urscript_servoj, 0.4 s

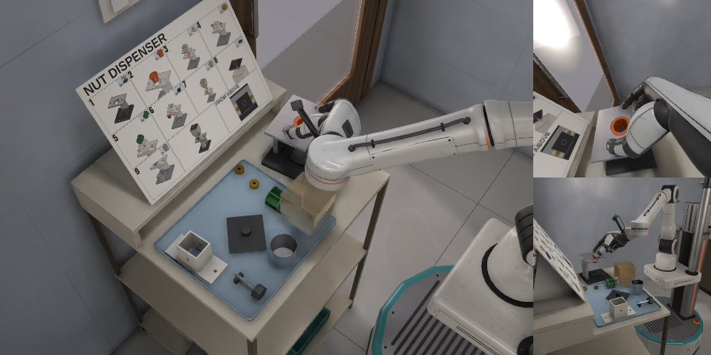R joints -36 8 109 -88 94 148, 618 104 155, 73 -15 -66, -20 -98 0, 55, tips 22 14 177, 21 119 178, 9 61 104, -14 57 90, -31 56 81. Torso joints 325. Camera 114 838 1138, 38 -45 -81, -76 -65 0
servoj([-0.6246, 0.1333, 1.8978, -1.5381, 1.6365, 2.5776])
rq_move(152)
set_thumb([0.022, 0.014, 0.177])
set_index([0.021, 0.119, 0.178])
set_middle([0.009, 0.061, 0.104])
set_ring([-0.014, 0.057, 0.090])
set_little([-0.031, 0.056, 0.081])
set_torso([0.325])

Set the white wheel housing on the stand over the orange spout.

servoj([-0.6326, 0.1077, 1.9012, -1.5360, 1.6536, 2.5506])
rq_move(151)
set_middle([0.009, 0.062, 0.105])
set_ring([-0.014, 0.057, 0.093])
set_little([-0.030, 0.056, 0.084])
